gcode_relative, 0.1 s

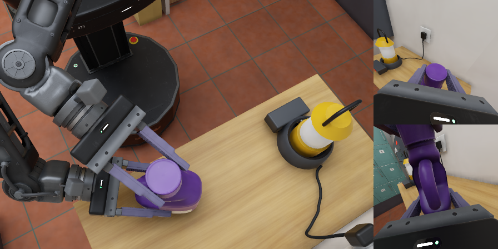R 700 -89 69, 52 81 -25, 84 -54 -1, 73. L 709 -84 217, 81 40 -43, 44 -90 -2, 57. Camera 793 -115 687, -30 20 -93, 49 87 3

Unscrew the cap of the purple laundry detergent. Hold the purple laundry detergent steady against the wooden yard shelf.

T1 G91 G1 X-0.2 Y-0.2 Z0.3 A0.0 B0.0 C0.0 S63.3
T2 G91 G1 X0.0 Y0.0 Z0.0 A0.0 B0.0 C0.0 S67.6
